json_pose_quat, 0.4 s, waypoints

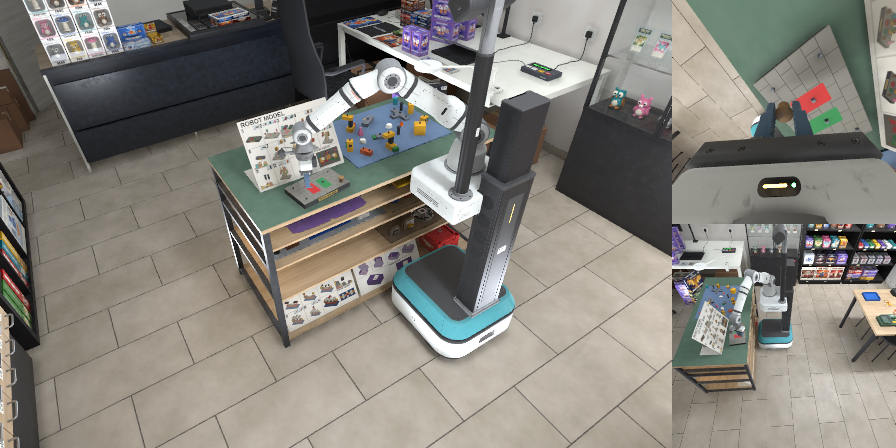R 332 583 93, 0 -1 -100, 92 -39 0, 23. Base. Camera -994 1189 1120, 66 -36 -65, -51 -86 -4
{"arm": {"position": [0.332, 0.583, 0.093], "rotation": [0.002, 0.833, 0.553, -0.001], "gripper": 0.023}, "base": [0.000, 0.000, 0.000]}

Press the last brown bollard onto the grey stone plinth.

{"arm": {"position": [0.319, 0.601, 0.061], "rotation": [0.000, 0.831, 0.556, 0.000], "gripper": 0.000}}
